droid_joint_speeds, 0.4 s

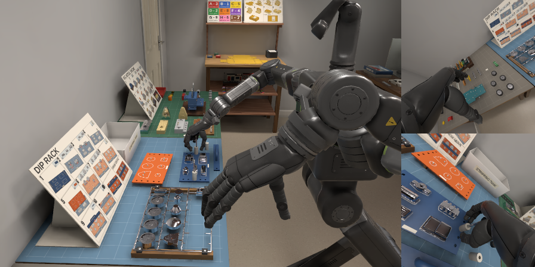R joints 74 82 -98 113 45 -40 54, 427 -389 40, 0 0 -100, 100 0 0, 32, tips 15 23 124, 24 70 125, 6 70 125, -10 41 65, -22 39 59. L joints 64 113 -34 116 106 -75 12, 304 472 371, 0 0 -100, -100 0 0, 96, tips 15 12 123, 21 -106 124, 4 -106 125, -13 -107 122, -28 -104 102. Torso joints 300. Base. Camera 365 869 687, 3 -91 -42, -100 -3 0

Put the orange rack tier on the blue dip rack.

[0.06, 0.03, 0.05, 0.05, 0.10, -0.08, -0.08, 0.66, 0.000, 0.000, 0.000, 0.000, 0.000, 0.000, 0.000, 0.000, 0.000, 0.000, -0.003, 0.000, 0.002, 0.000, 0.003, 0.00, 0.00, 0.00, 0.00, 0.00, 0.00, 0.00, 0.00, 0.000, 0.000, 0.000, 0.000, 0.000, 0.000, 0.000, 0.000, 0.000, 0.000, 0.000, 0.000, 0.000, 0.000, 0.000, 0.000, 0.000, 0.000, 0.000]
